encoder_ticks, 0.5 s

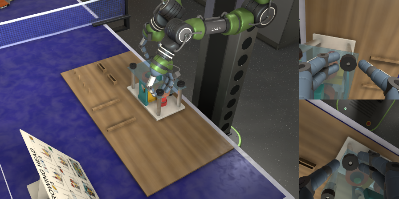R joints -55 -6 103 -40 -108 -79, 316 2 146, 0 0 -100, -58 82 0, 31, tips 0 -25 145, 12 23 146, -12 24 146. L joints -5 -18 114 -8 -56 -168, 415 203 146, 0 0 -100, 100 8 0, 32, tips 0 25 145, 12 -24 146, -12 -25 146. Torso joints 759. Base. Camera 948 938 901, -42 -62 -66, -84 54 2
1418,1976,3226,1598,815,1151,31,0,-25,145,12,23,146,-12,24,146,1986,1841,3342,1956,1411,140,32,0,25,145,12,-24,146,-12,-25,146,759,0,0,2048

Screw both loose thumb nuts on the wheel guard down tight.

1418,1895,3301,1623,1111,795,34,0,-25,145,12,25,146,-12,25,147,1904,1884,3310,1680,1221,638,34,0,26,145,12,-25,146,-12,-25,146,759,0,0,2048
